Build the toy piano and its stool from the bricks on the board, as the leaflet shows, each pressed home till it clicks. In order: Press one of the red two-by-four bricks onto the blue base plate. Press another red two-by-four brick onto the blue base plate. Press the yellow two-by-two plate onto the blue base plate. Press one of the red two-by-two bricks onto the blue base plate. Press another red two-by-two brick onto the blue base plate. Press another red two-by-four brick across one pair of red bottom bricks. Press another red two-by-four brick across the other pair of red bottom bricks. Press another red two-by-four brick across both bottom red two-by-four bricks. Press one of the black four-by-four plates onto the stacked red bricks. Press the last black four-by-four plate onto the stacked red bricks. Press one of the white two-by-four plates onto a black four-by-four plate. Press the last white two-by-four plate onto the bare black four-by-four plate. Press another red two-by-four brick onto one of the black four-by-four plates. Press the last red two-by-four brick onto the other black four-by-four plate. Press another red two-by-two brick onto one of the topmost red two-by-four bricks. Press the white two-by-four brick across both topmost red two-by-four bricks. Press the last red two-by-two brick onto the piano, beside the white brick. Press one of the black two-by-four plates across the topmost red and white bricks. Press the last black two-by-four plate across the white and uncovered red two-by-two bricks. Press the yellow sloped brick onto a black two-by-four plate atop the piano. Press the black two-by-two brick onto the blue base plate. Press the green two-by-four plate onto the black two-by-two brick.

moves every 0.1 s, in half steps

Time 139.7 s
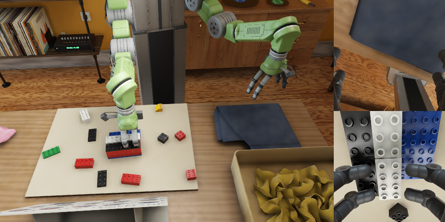C545 R462688409500600500490500599041t518470631i518527630m482528630r482472630e453640484 L597669454500600500409500458126t518574647i518426647m482426647r482574647e557630515

R498478516500498500500t500499501i500502501r500498501
R497484530t500501500
R494494541500498500500t500502499
R497504528
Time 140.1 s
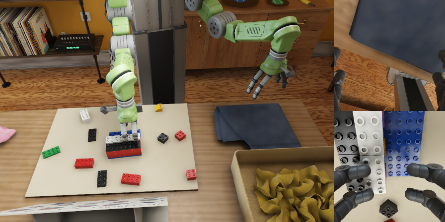C545 R462686415500600500488500599042t518471631i518529630m482528630r482471631e452639489 L597669454500600500409500458126t518574647i518426647m482426647r482574647e557630515

R497510512
R500520502
R500528500
R500536502
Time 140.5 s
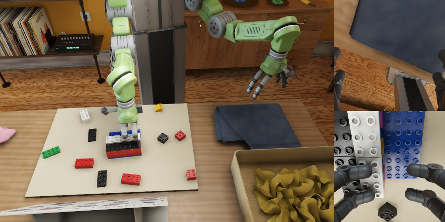C545 R462688415500600498489502599040t518473628i518529630m482528630r482473628e452641491 L597669454500600500409500458126t518574647i518426647m482426647r482574647e557630515

R499544506t500498503
R499542508r500497504
Rt500496506r500496506
R499540508t500495507r500496507
